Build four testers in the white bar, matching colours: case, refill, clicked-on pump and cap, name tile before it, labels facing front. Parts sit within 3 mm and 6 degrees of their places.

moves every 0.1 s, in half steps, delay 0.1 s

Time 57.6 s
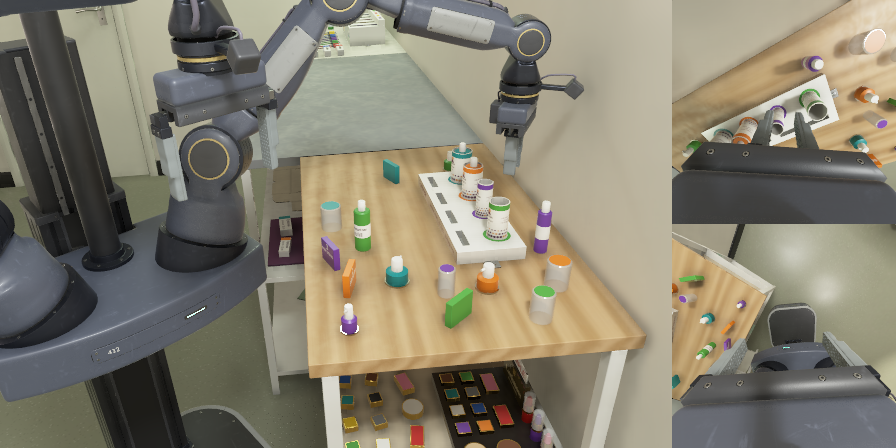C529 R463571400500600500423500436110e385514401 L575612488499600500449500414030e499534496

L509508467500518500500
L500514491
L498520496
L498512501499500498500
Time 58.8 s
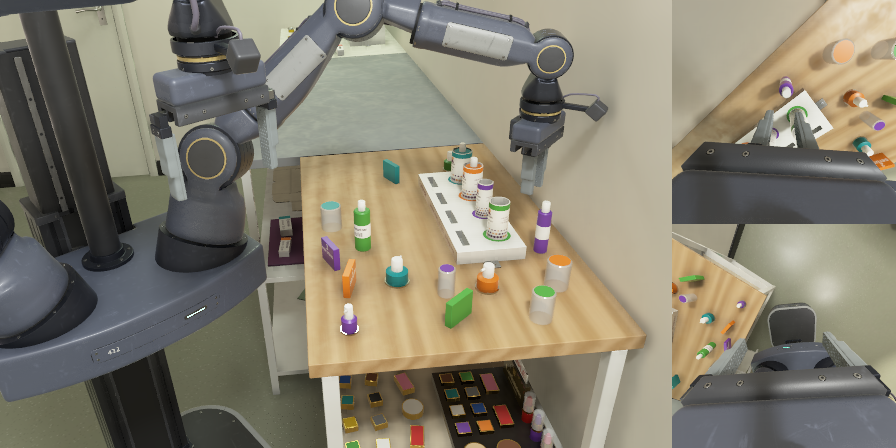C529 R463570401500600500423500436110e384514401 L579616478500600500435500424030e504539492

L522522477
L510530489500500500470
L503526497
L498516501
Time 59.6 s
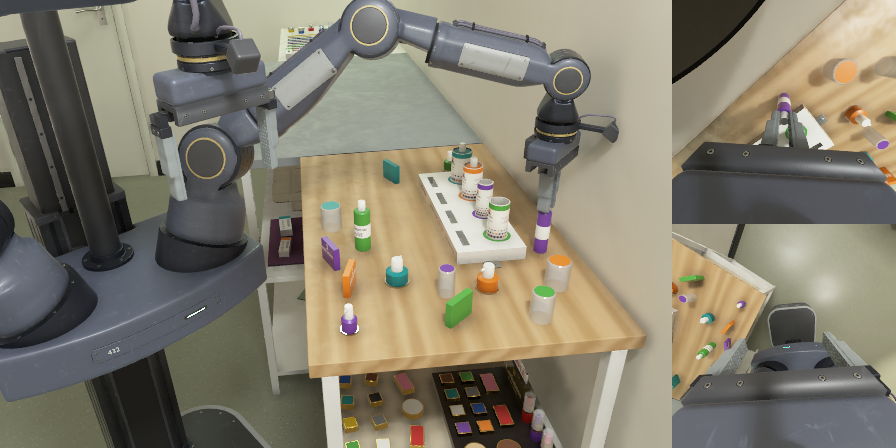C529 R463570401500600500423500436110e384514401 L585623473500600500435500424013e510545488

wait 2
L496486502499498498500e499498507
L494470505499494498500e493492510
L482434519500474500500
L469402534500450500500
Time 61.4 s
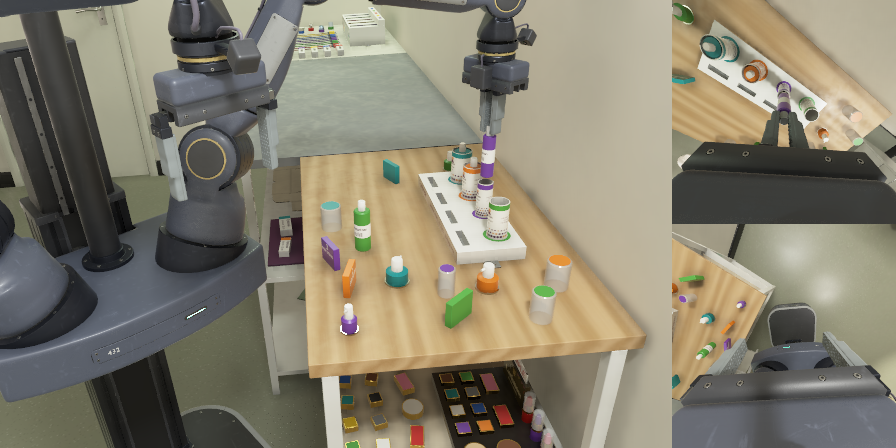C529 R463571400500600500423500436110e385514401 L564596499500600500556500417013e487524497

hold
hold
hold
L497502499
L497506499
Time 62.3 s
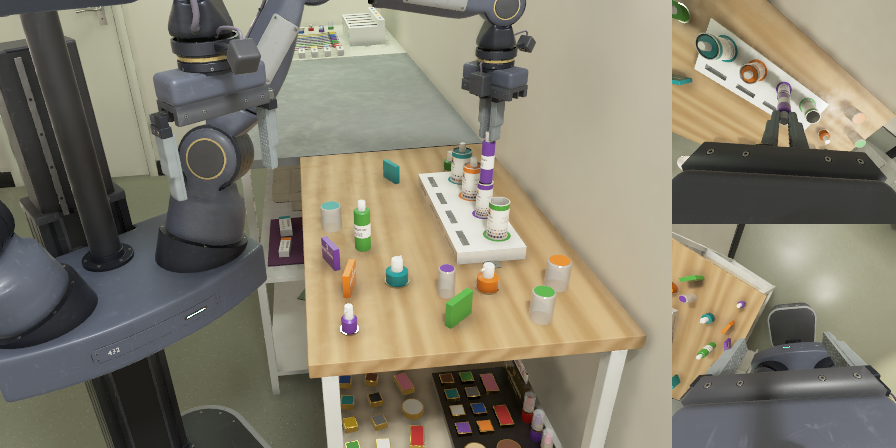C529 R463571401500600500423500436110e385514401 L564599499500600500555500417013e487525497

L497522499
L497526499
L497524499
hold
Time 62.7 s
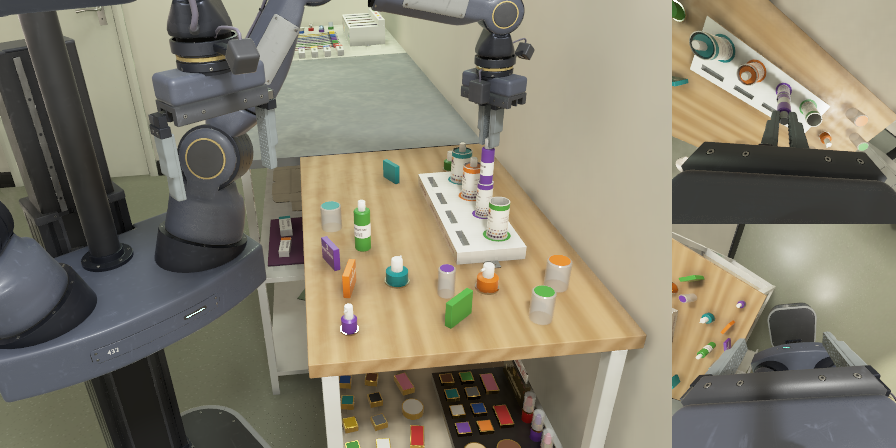C529 R463571401500600500423500436110e385514401 L564603499500600500556500417013e488525497

hold
hold
L496526502
L496544502
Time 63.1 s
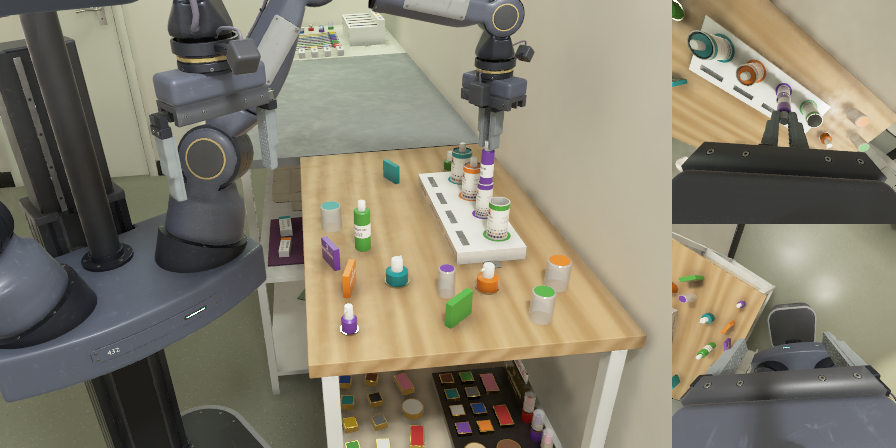C529 R463571400500600500423500436110e385514401 L564603499500600500556500417013e488525497

L497556499
L497560499
L496558500
L496554500
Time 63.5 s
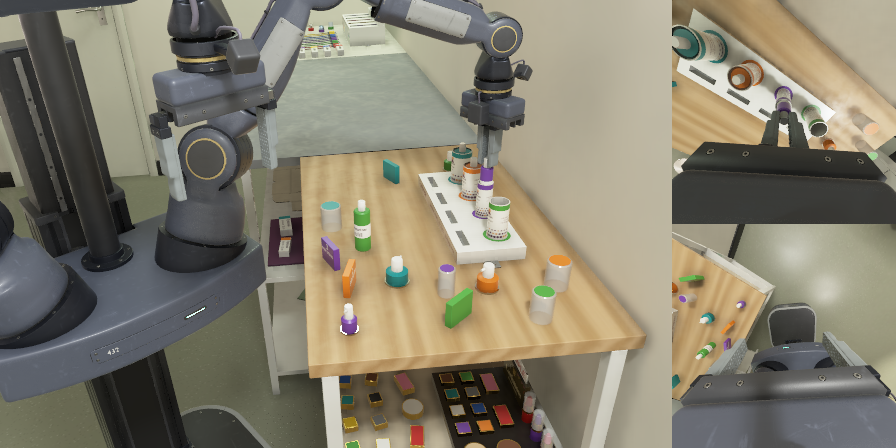C529 R463571401500600500423500436110e385514401 L564613499500600500556500417013e490527497

L496546500
L496538500
L496532500
L496526500
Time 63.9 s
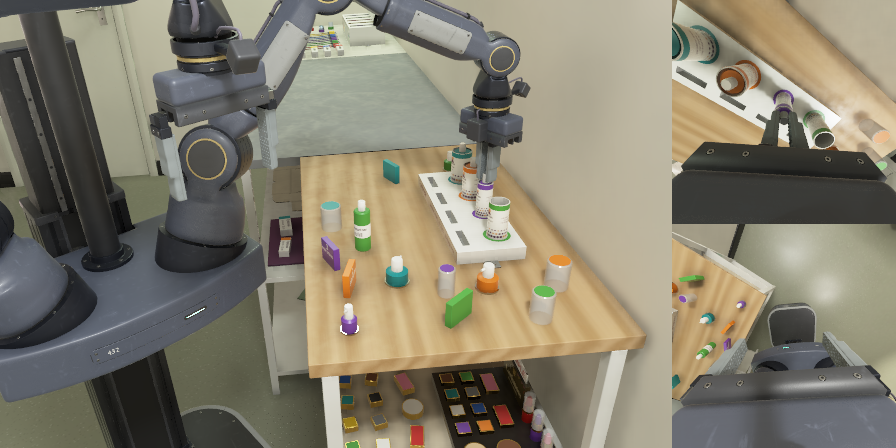C529 R463571400500600500423500436110e385514401 L564620499500600500556500417013e493528497

L496522500
hold
L496512500
L496502500
L496492500
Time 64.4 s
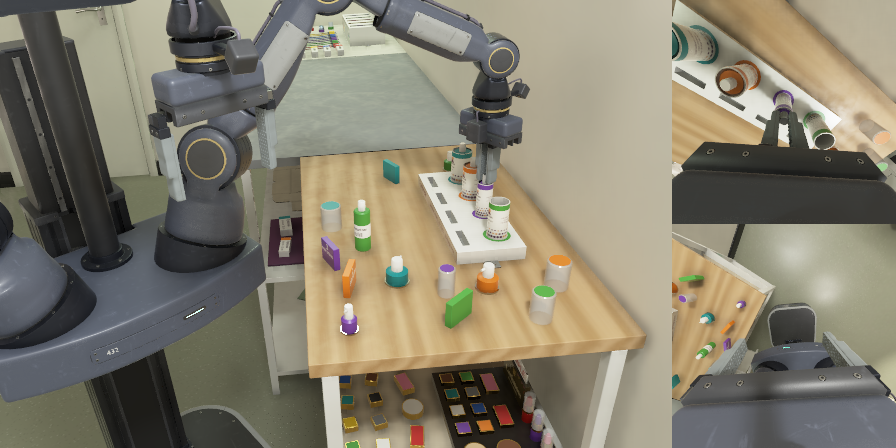C529 R463571400500600500423500436110e385514401 L564620499501600500556500417013e493529496

L496482500
L496480500
hold
hold
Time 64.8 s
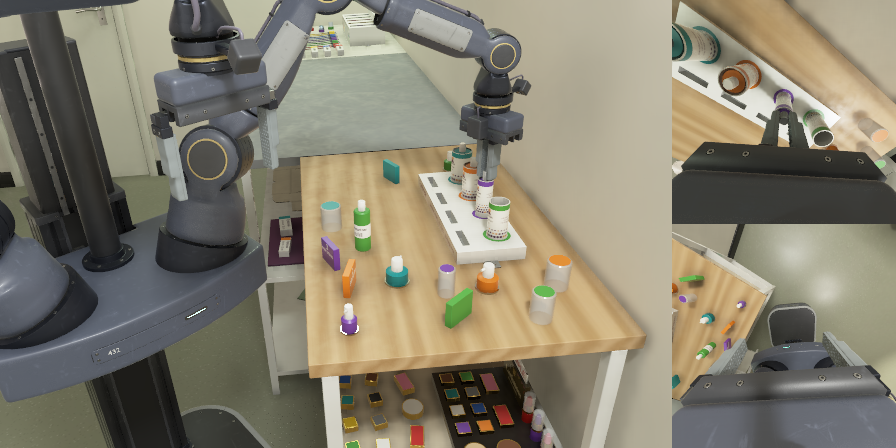C529 R463570401500600500423500436110e385514401 L564618499500600500555500417013e492528497

hold
hold
L497508499
L497516499500500500514
L496514502
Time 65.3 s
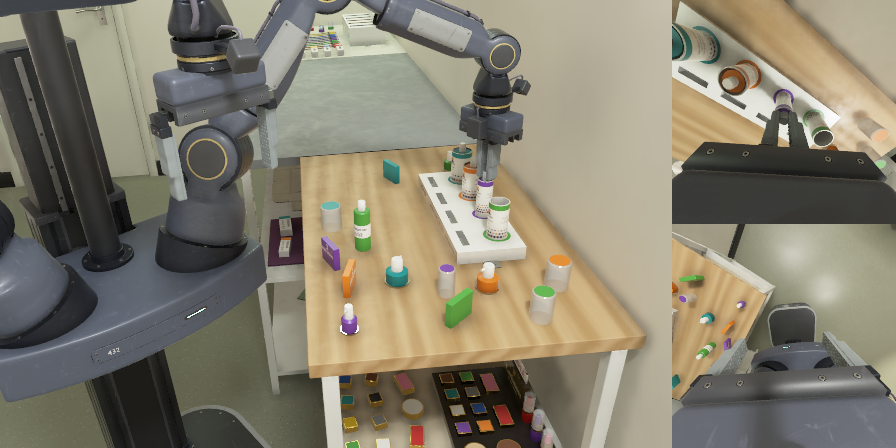C529 R463570401500600500423500436110e385514401 L564619499500600500555500417013e492528496

L496504502
hold
hold
hold
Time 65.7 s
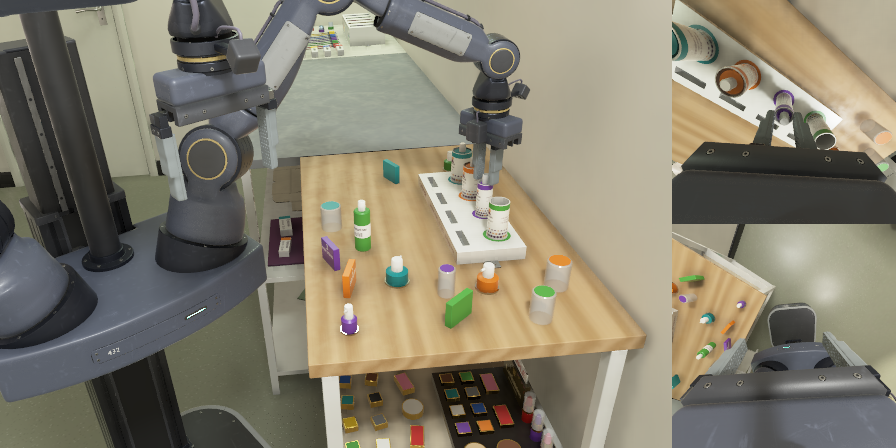C529 R463570401500600500423500436110e385514401 L564620499500600500555500417027e493528496

L497496499
L497484499
L495468498
L477454493500496500500
L451450485500494500503
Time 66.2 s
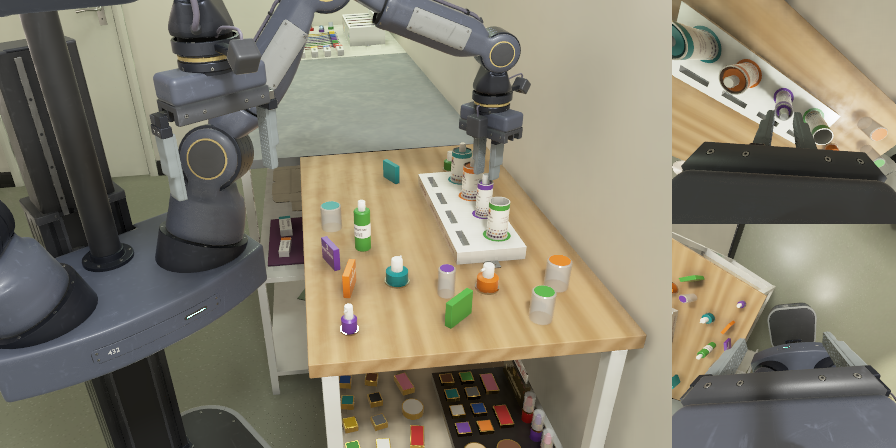C529 R463570401500600500423500436110e385514401 L564616498500600500556500417027e492528496

L412466472500490500500
L380486461500486500500
L364496455500482500500
L363498456500482500500
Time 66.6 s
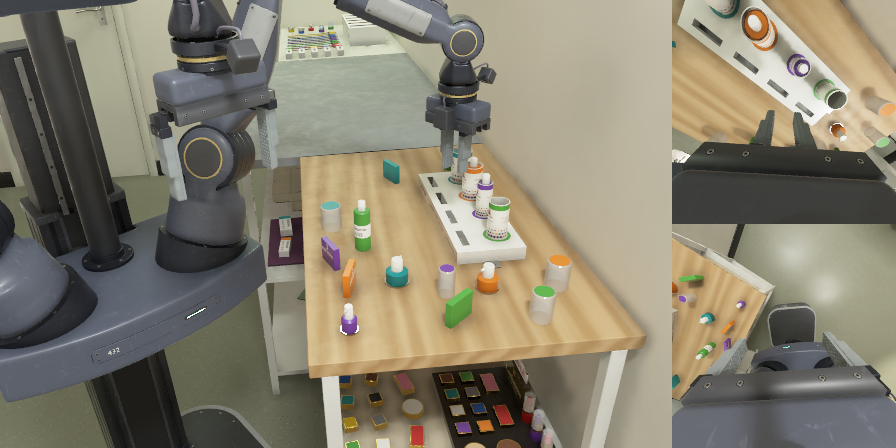C529 R463570400500600500423500436110e385514401 L544611492500600500563500422030e476519498

L362498454498482501500
L361498452498484501500
L364498453501484502500e402492532
L374500457501484502500e412498525
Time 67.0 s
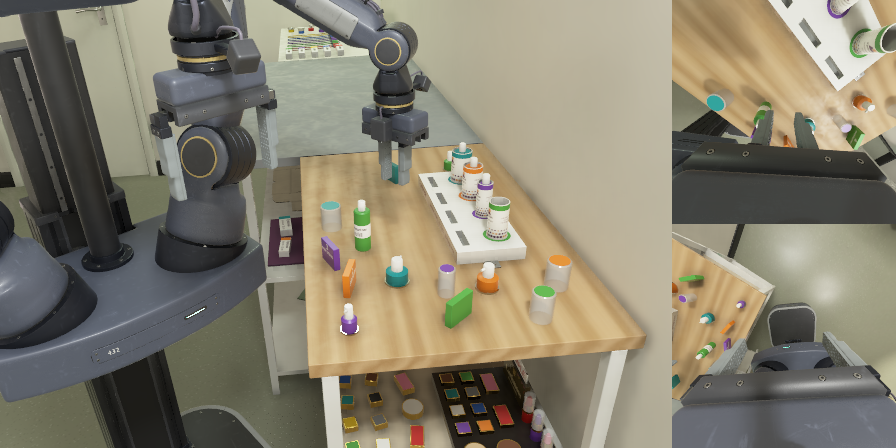C529 R463570401500600500423500436110e385514401 L516611482501600500572499430030e454513506

L402508468501486502500e438500518
L441516481
L473522490498498501500
L489522496
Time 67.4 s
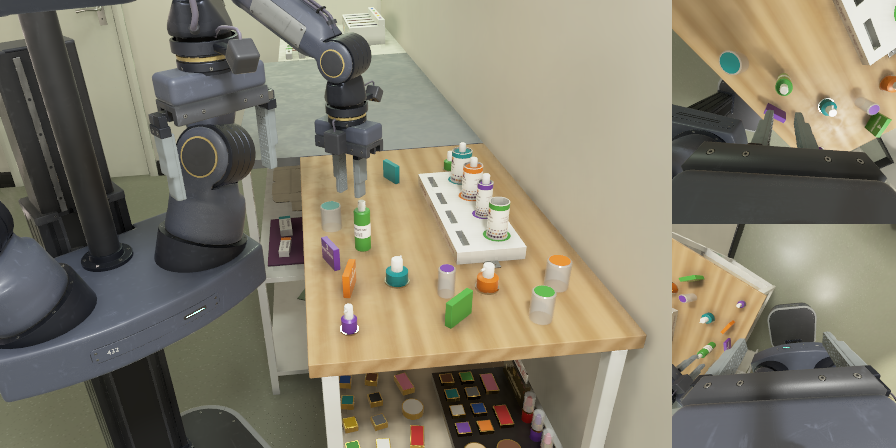C529 R463570401500600500423500436110e385514401 L498613476500600500577500436030e441513510

L497514499
hold
hold
hold
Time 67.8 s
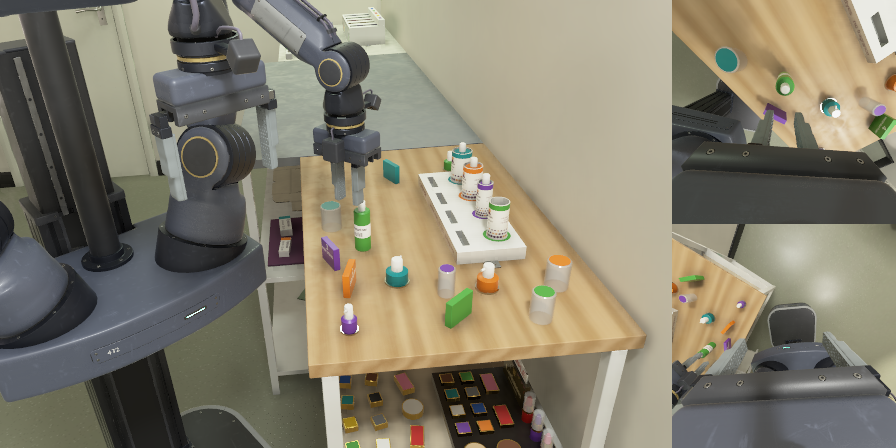C529 R463570401500600500423500436110e385514401 L498616476500600500577500436030e442513509

hold
L503498507
L509500515
L520504528
L526510537
L520522528
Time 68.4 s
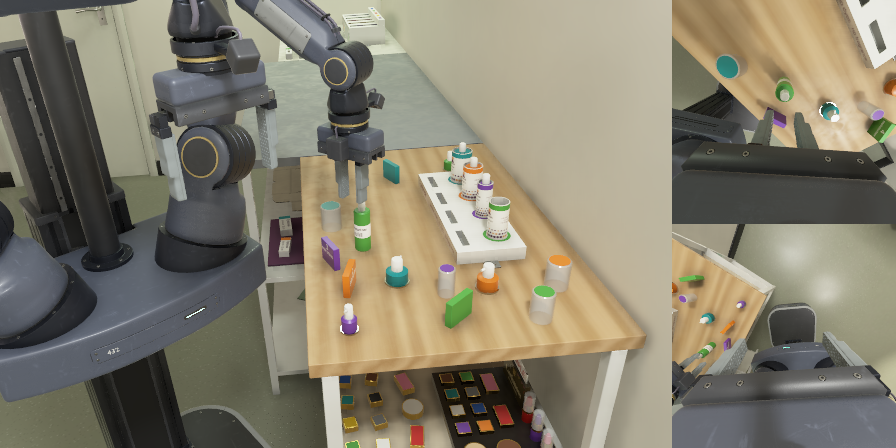C529 R463570401500600500423500436110e385514401 L501617480500600500577500436030e444513508

L510534517500500500471
L503530507
L499518503
L497506499
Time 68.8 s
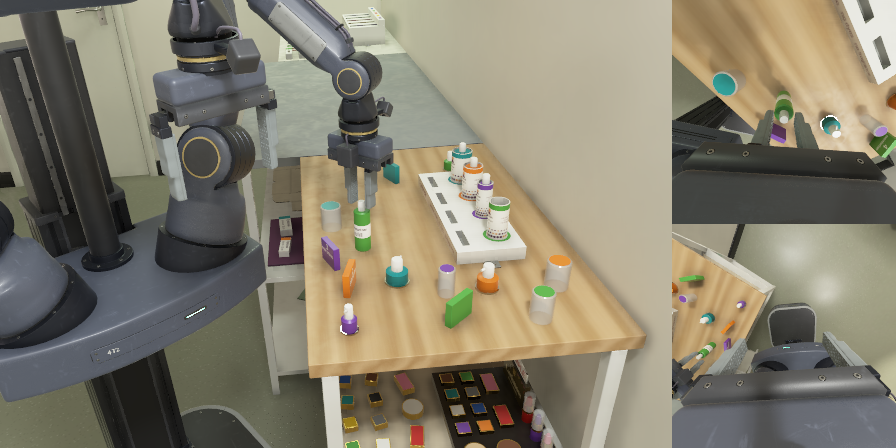C529 R463571401500600500423500436110e385514401 L504622483500600499577500436030e449513507

hold
hold
hold
L511488499500504500500
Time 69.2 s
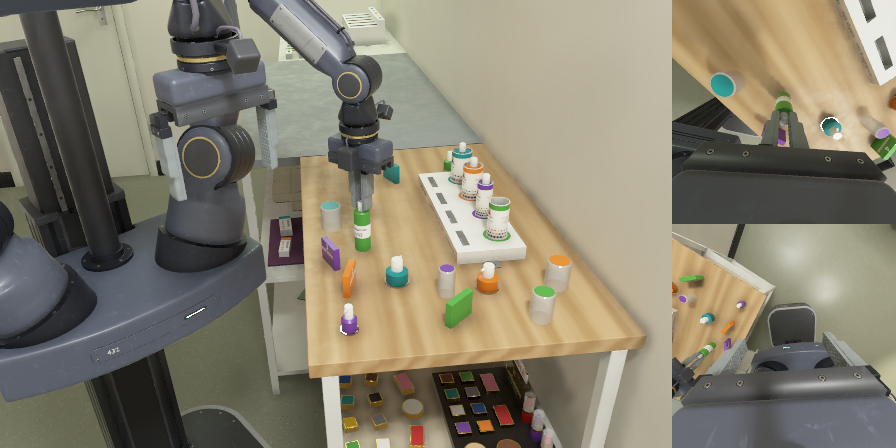C529 R463570401500600500423500436110e385514401 L504623483500600500577500436013e450513506

L530470497500512500500
L570436494500526500500
L607404493500542500500
L630390491500550500500
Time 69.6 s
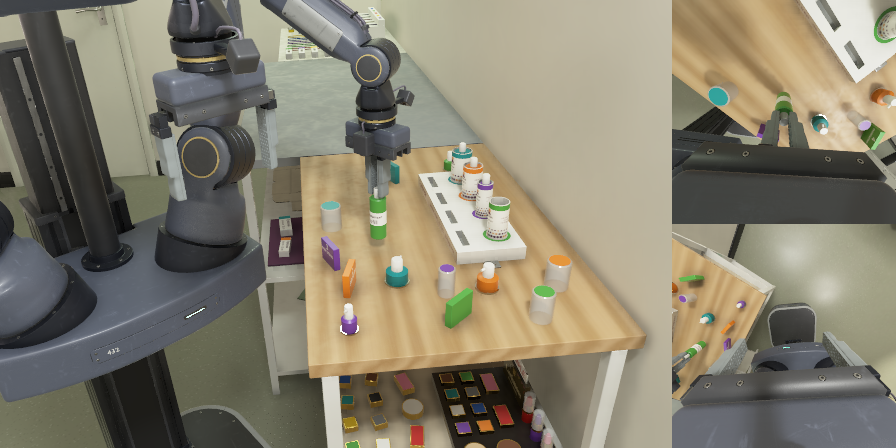C529 R463570401500600500423500436110e385514401 L515614482500600500567500426013e452513506

L638396489501554497500
L642426487501556497500
L644456487499556498500
L629484489500550500500
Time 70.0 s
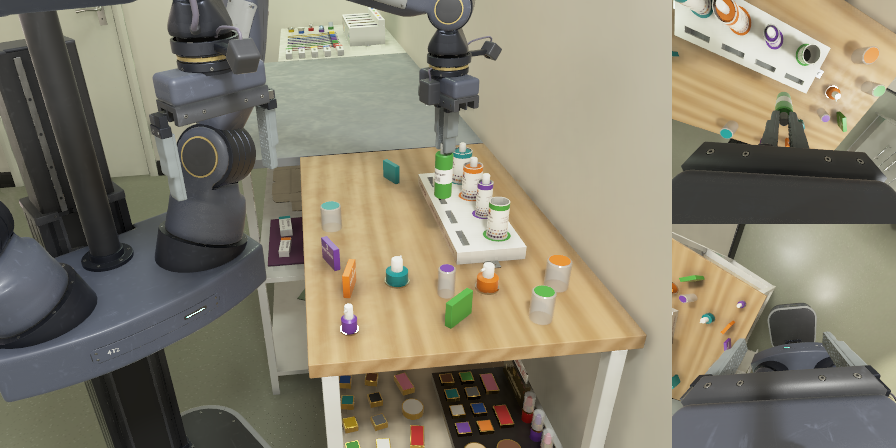C529 R463570401500600500423500436110e385514401 L544595480500600500534500406013e468516500

L616494493499546498500
L574500494501530497500
L536500497501516497500
L511504499
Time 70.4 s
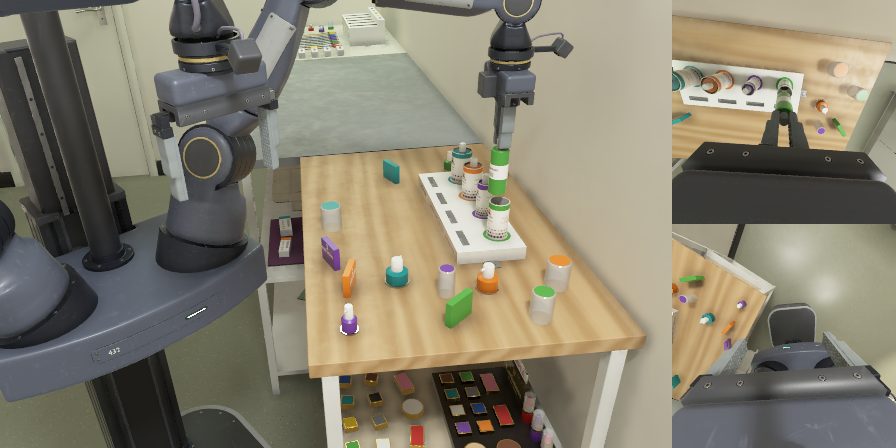C529 R463571401500600500423500436110e384514401 L565595478500600500507500400013e488524493

L501510502
L496510502
hold
hold
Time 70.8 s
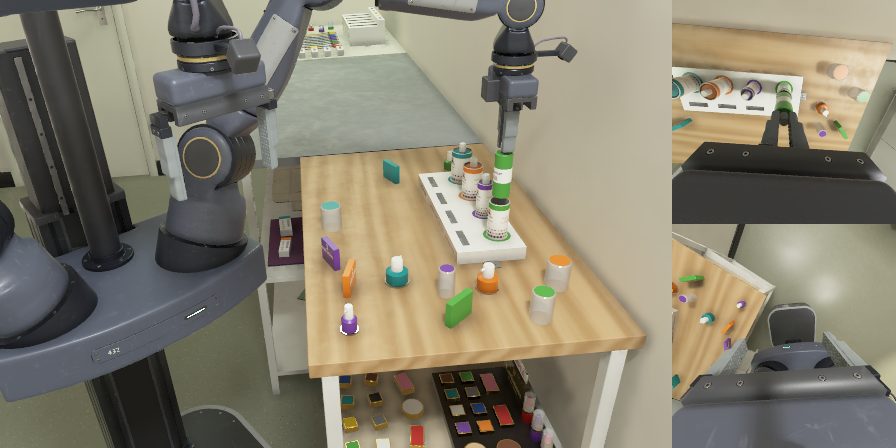C529 R463571401500600500423500436110e384514401 L566597478500600500505500400013e489525493

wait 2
L497502499
L497506497
L495510498
L496510500
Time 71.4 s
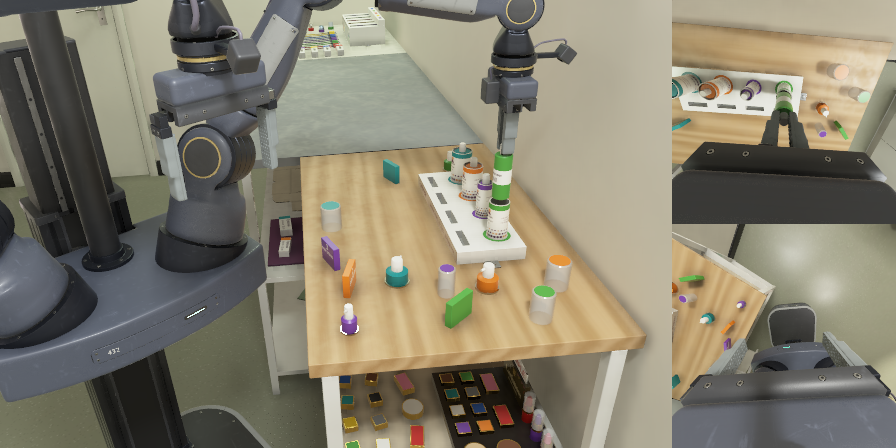C529 R463571401500600500423500436110e385514401 L566598478500600500505500400013e489525493

L498514501
L498518501
L498522501
L496526500
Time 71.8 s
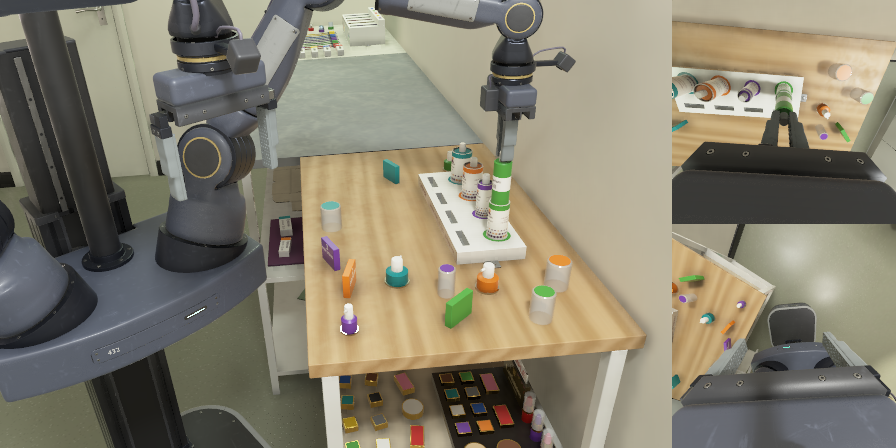C529 R463570401500600500423500436110e385514401 L566600478500600500505500400013e490526493

L498528501
hold
hold
hold
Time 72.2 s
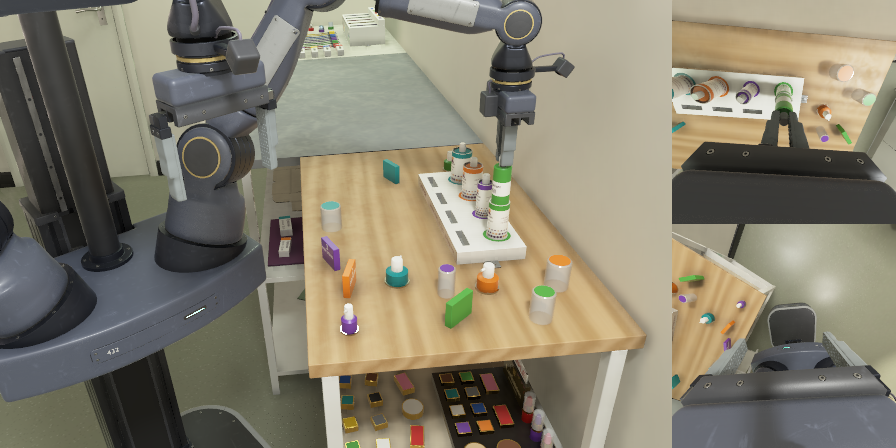C529 R463571400500600500423500436110e385514401 L566603478500600500505500400013e491526492

L496530502
L496548502
L496562502
L496564502
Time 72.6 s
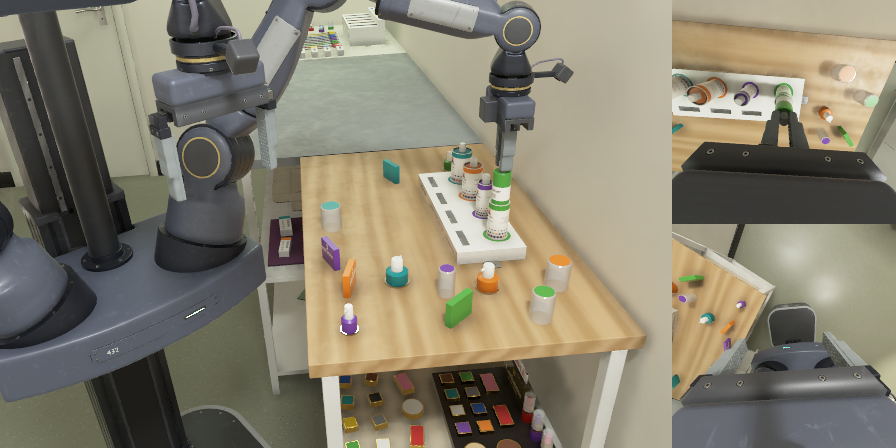C529 R463571400500600500423500436110e385514401 L566606478501600500505500400013e491527492

L496564502
L496558502
L496550502
L494544501
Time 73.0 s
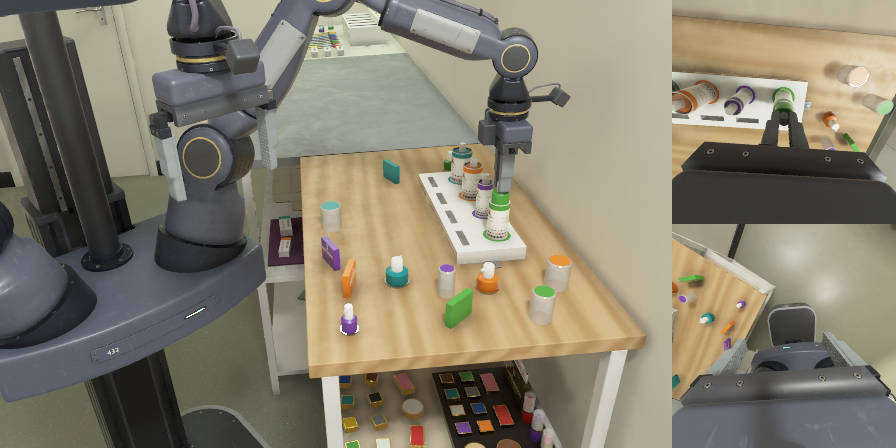C529 R463571400500600500423500436110e385514401 L566616478501600500505500400013e494529492

L494538501
L495532503499500503500
hold
L496522502
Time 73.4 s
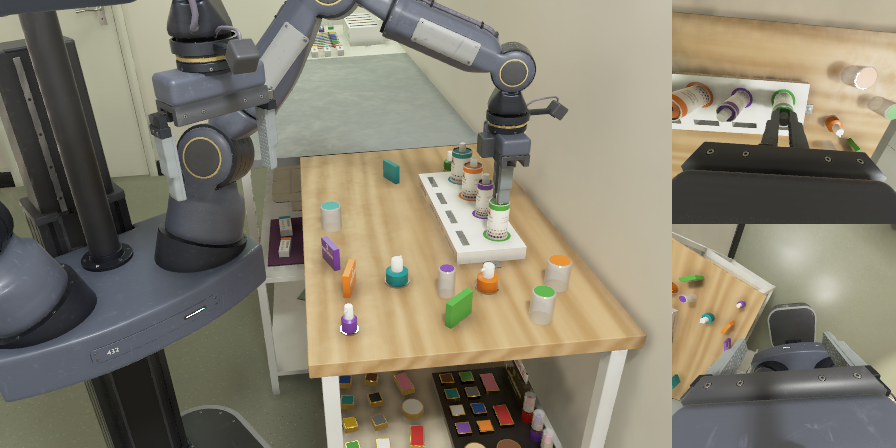C529 R463570400500600500423500436110e385514401 L566620478501600499505499400013e495530492

L496512502
L496502502
L496490502
L496480502
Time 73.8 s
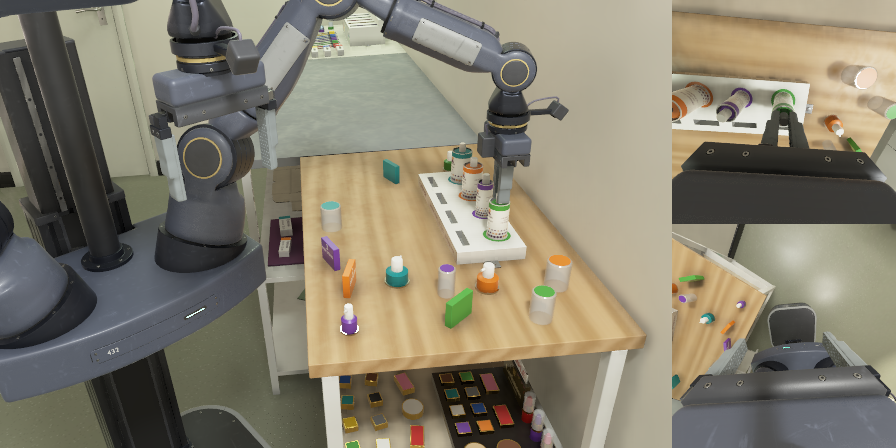C529 R463571400500600500423500436110e385514401 L566620478500600499505499400013e495530492

L496480502
L496488500
hold
hold
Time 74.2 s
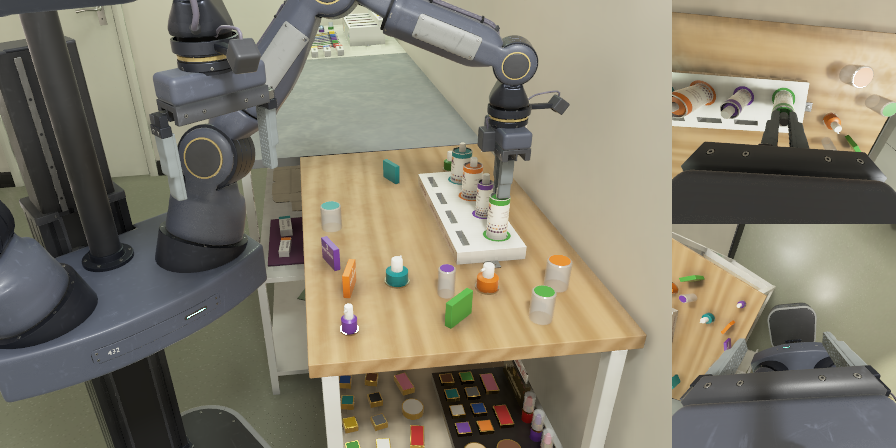C529 R463570401500600500423500436110e384514401 L566618478500600499505499400013e494529492

hold
L496508500
L496516500500500500514
L496512502
hold
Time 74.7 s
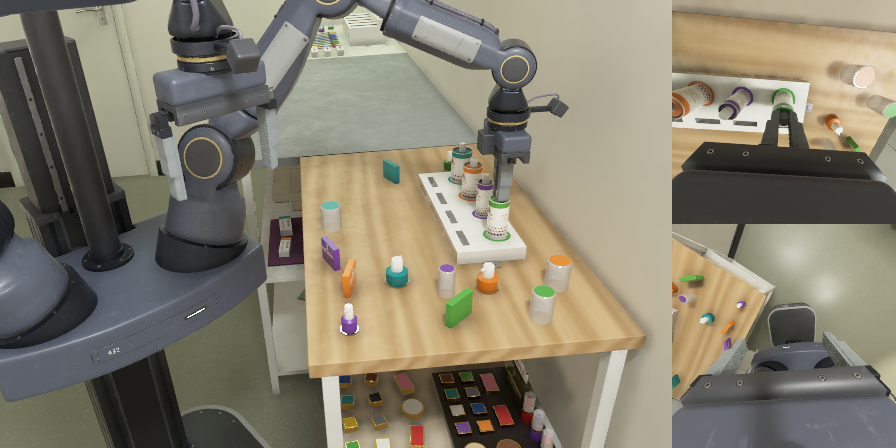C529 R463570401500600500423500436110e384514401 L566620478500600499505499400013e495529492

hold
L497496499
L497484499
L496468500
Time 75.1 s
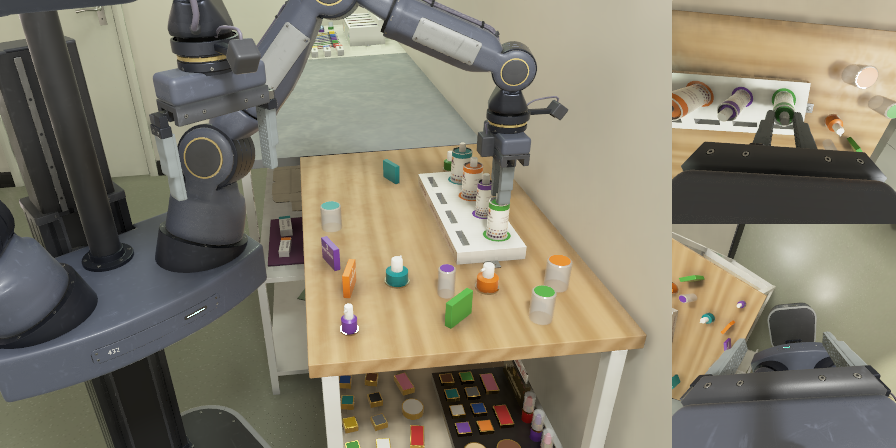C529 R463570401500600500423500436110e384514401 L566620478500600500505500400027e495529492

L484450494
L464442484500500500527
L427458466
L395482449
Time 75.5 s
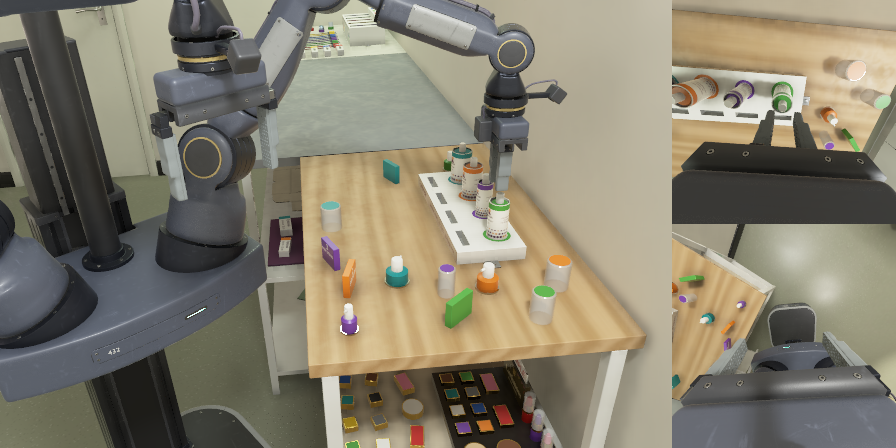C529 R463570401500600500423500436110e385514401 L562611476500600499506499400027e490526492

L372498438
L367508436
L367532436
L377558440
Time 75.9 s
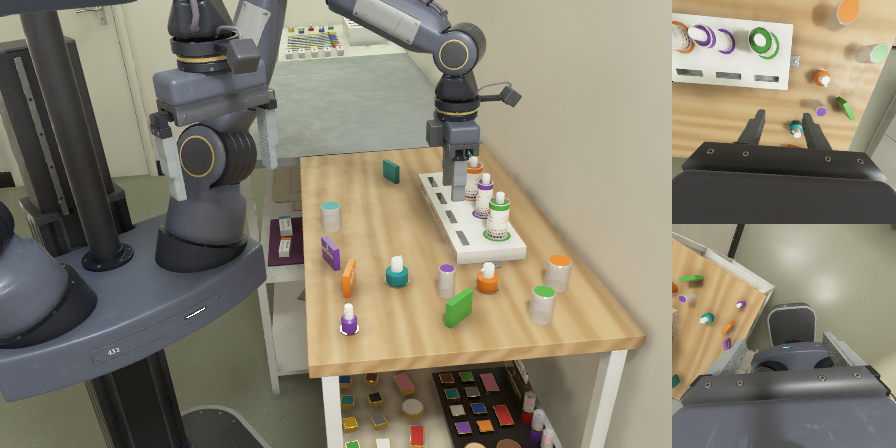C529 R463570400500600500423500436110e385514401 L538610464500600500505500400054e475517496

L402578450
L435578468500500500500
L465560485
L487532495
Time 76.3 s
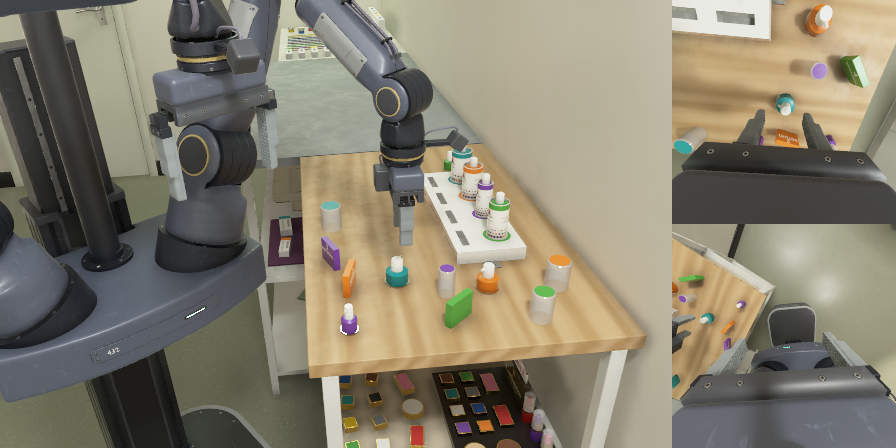C529 R463571400500600500423500436110e385514401 L518625454500600500506500400054e473517496

L498512501
hold
hold
hold
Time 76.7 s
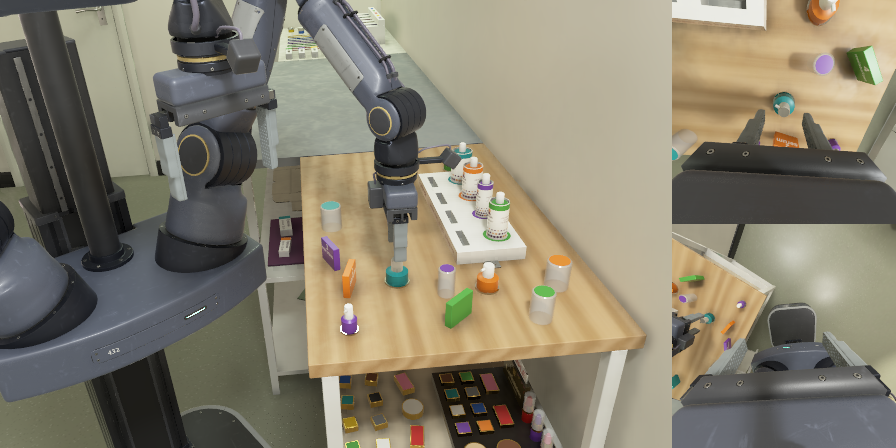C529 R463570401500600500423500436110e385514401 L517629454500600500506500400054e475517494

hold
L498504501
L498512501
L496528500
L496542500
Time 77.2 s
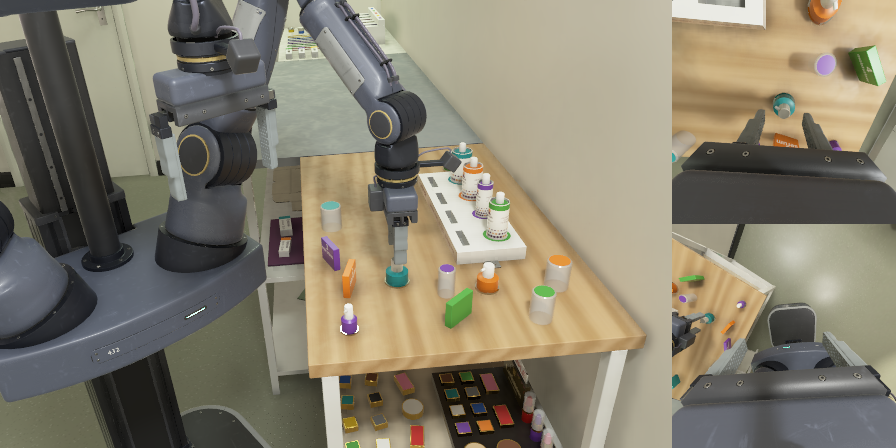C529 R463570401500600500423500436110e385514401 L517631454500600500505500400054e476518493

L496550502e538518482
L498550501500500500460e539520484
L498536501500500500460
L497518499500500500460
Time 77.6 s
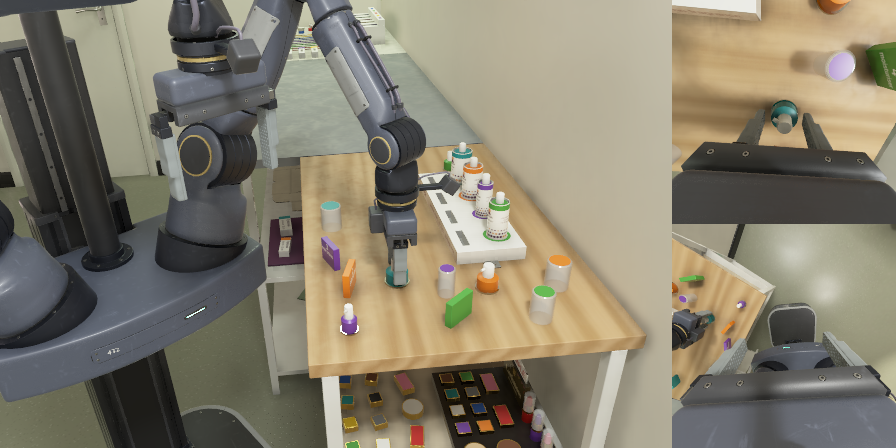C529 R463571401500600500423500436110e385514401 L517642454500600500505500400054e483521490

L497506499500500500460
L498500501499500498462
hold
hold
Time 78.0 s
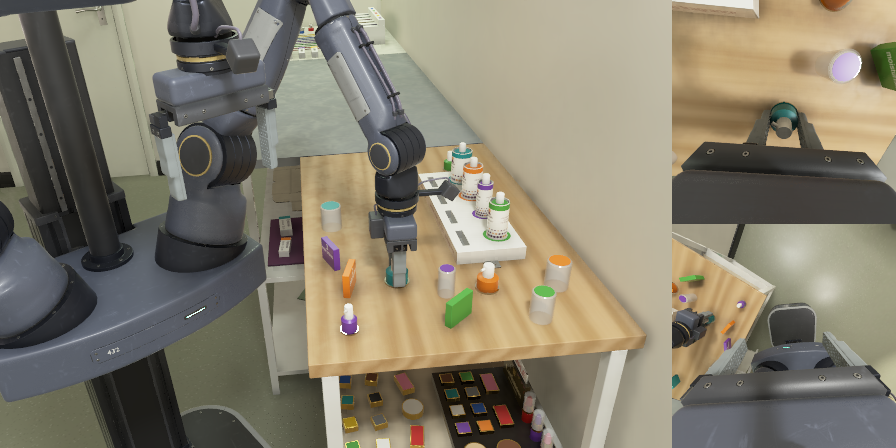C529 R463570401500600500423500436110e385514401 L517643454500600500506500400037e485522489

hold
L497500499500500500500
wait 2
L502488510500492500500
L511472528500482500500
L529434564500456500500
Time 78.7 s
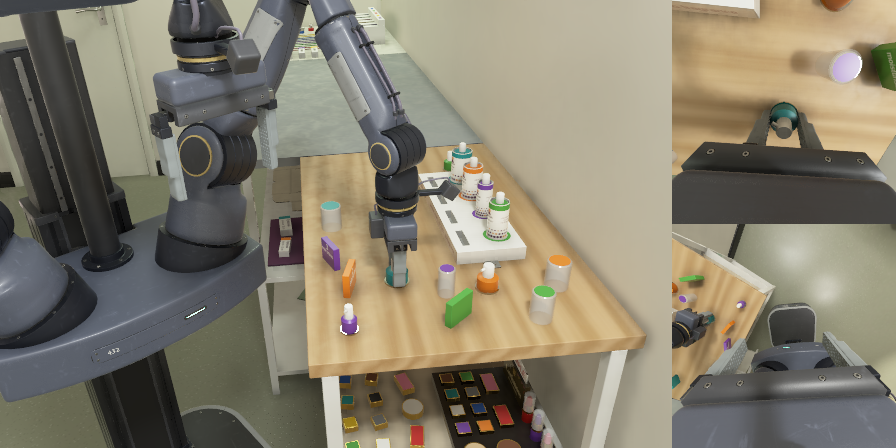C529 R463571400500600500423500436110e385514401 L517643454500600500507500400037e484522489

L547400597499432498500
L559380618500418500500
L563380627500410500500
L565396631503406501500
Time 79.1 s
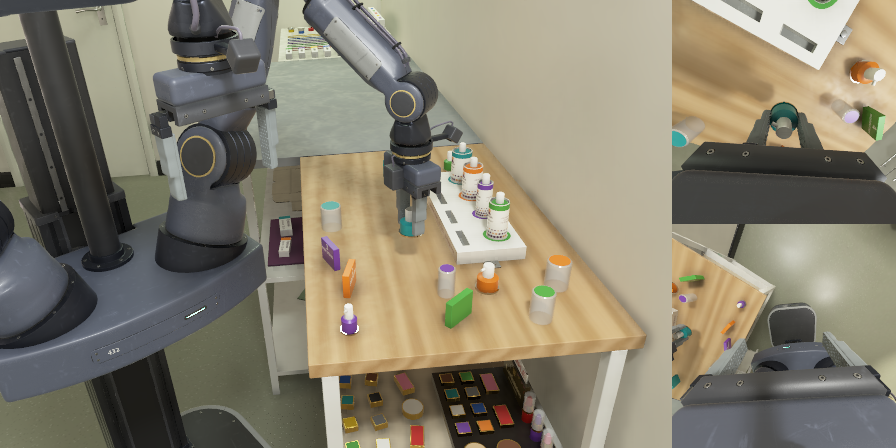C529 R463570401500600500423500436110e385514401 L526625472500600499549499413037e471516499

L565422631503408501500
L564458629500410500500
L567482634500406500500
L564496634502406499500
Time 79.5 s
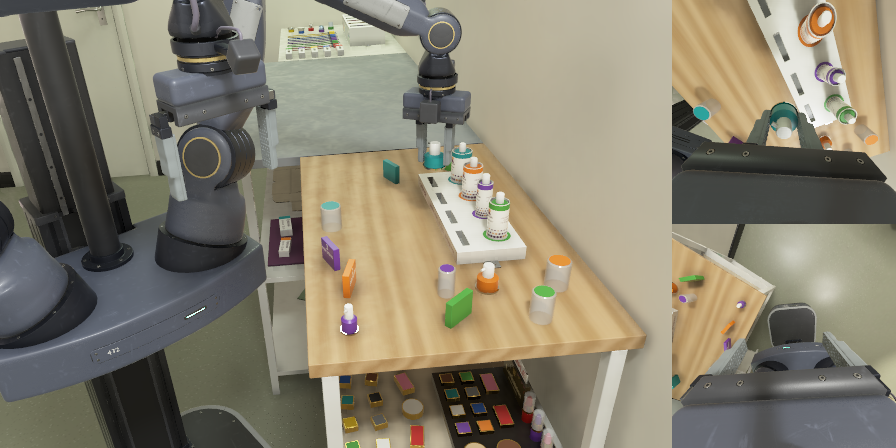C529 R463571400500600500423500436110e385514401 L540608500500600499593500462037e469516501

L565500631502408499500
L565500631502408499500
L559502618502416499500
L543508588502438499500
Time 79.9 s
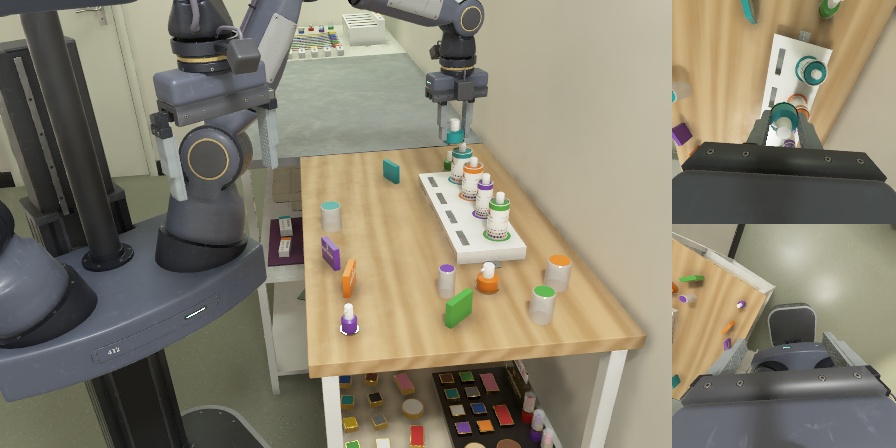C529 R463570401500600500423500436110e385514401 L556607531499600499593501536037e490527501

L526514556501460497500
L509520524501482497500
L501522506
L497514499500500500500
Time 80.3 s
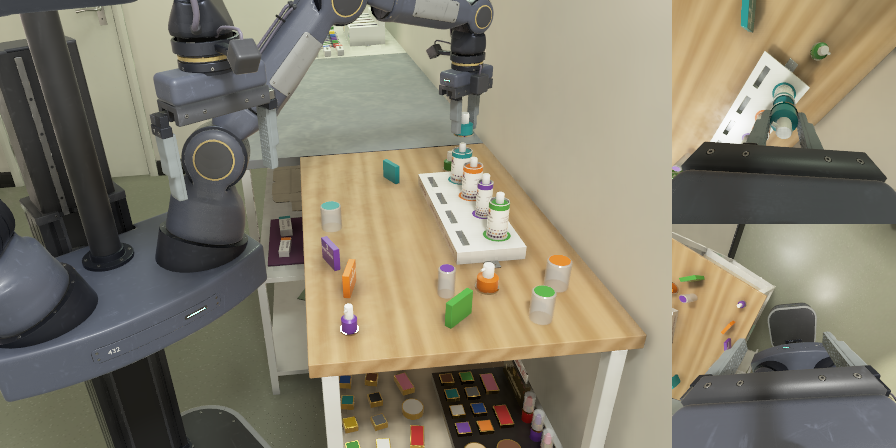C529 R463570401500600500423500436110e384514401 L561610541500600500581500559037e496532502

L497504499
hold
hold
hold
L497502499
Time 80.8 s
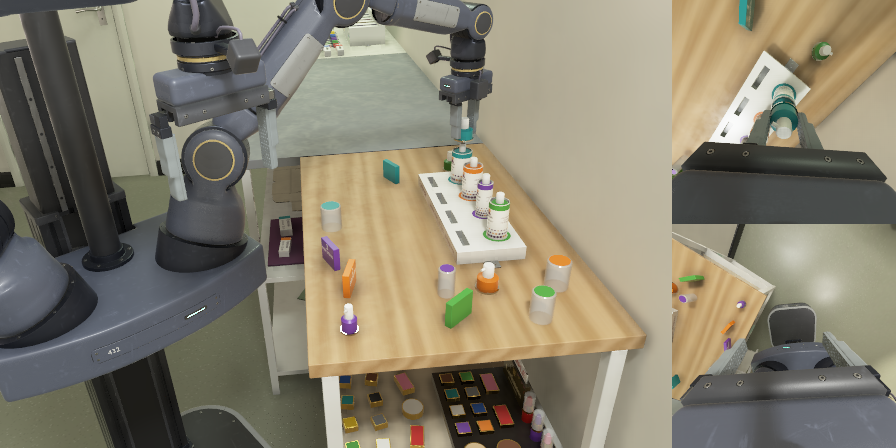C529 R463570401500600500423500436110e385514401 L561613541500600500581500559037e496533502

L497506499
L497508499
L498508501
L496508502
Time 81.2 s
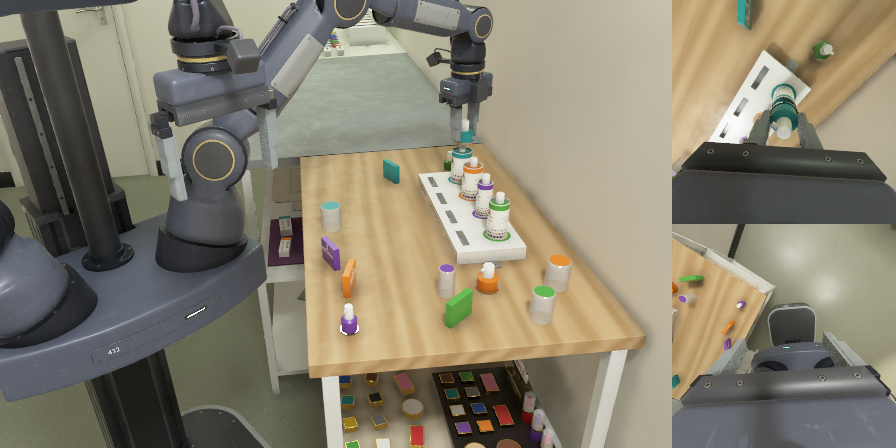C529 R463571401500600500423500436110e385514401 L561614541500600500581500559037e497533502

L496508500
L497508499
L497508499
hold
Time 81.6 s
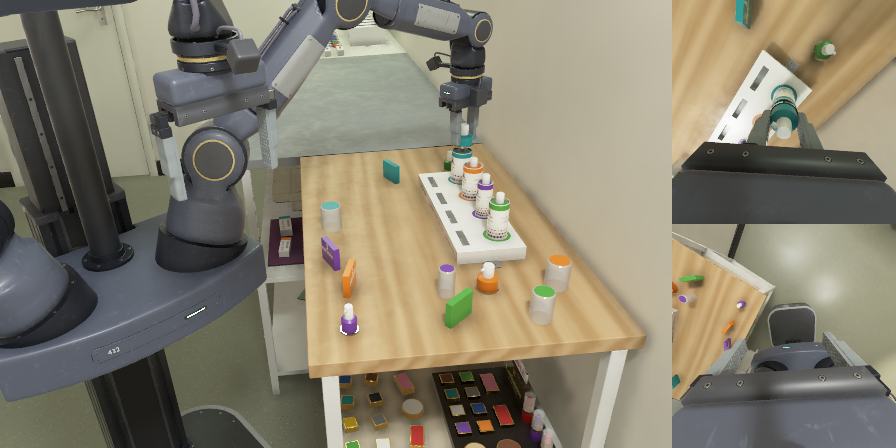C529 R463571401500600500423500436110e385514401 L561617541500600500581500559037e497534502

hold
hold
L498504501
L498514501
L498520501
